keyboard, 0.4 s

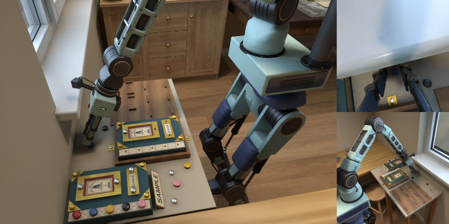R -256 586 578, -44 89 -8, -18 0 98, 31. Base. Camera 632, 0 65 76, 100 0 0

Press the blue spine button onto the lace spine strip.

> f7
